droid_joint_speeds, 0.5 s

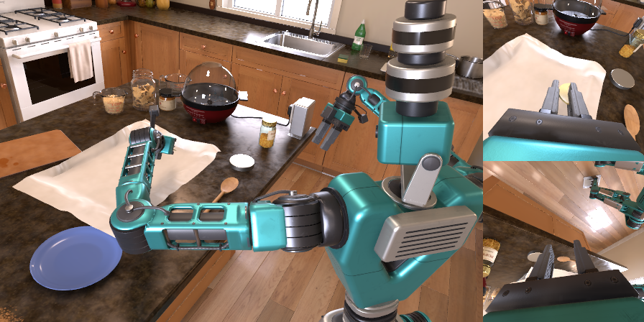R joints 77 27 -53 79 -85 101 138, 505 -84 143, -11 44 -89, -99 -9 8, 40. L joints 56 70 -50 86 -83 40 -25, 605 399 113, 77 -35 -53, -44 -90 -5, 20. Torso joints 199. Camera -408 508 700, 80 -29 -53, -28 -96 9

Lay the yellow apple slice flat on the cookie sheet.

[0.00, 0.00, 0.00, 0.00, 0.00, 0.00, 0.00, 0.58, -0.02, -0.11, -0.02, -0.49, -0.26, -0.25, 0.31, 0.79, 0.000]
